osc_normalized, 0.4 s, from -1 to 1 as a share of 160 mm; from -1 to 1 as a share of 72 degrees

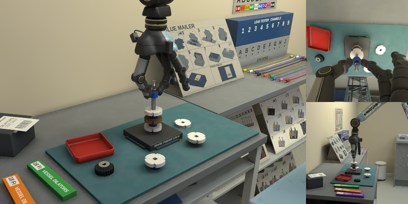R 637 38 165, 0 0 -100, -1 -100 0, 20, tips 0 -24 175, 30 104 172, 0 20 177, -30 101 174. Camera -60 639 505, 70 -60 -38, -65 -76 2

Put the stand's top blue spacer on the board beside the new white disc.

[0.006, -0.021, 0.327, 0.000, 0.000, 0.000, 0.93, 0.000, 0.000, 0.000, 0.000, -0.028, 0.008, 0.000, 0.000, 0.000, 0.000, -0.014, 0.004]
